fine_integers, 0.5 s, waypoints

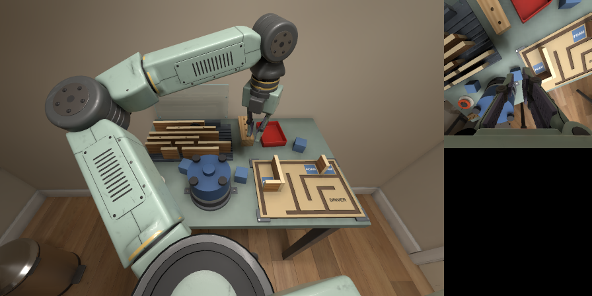R 576 -203 185, 0 0 -100, -66 -75 0, 16. Base. Head -14 49. Camera 232 -19 543, 64 -16 -75, -24 -97 0
57590,-20330,18521,29412,-11033,-56,1616,0,0,0,-2398,8498

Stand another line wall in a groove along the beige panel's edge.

67782,-8450,19743,25502,-18383,-7,1617,-19,4,0,-2387,8501
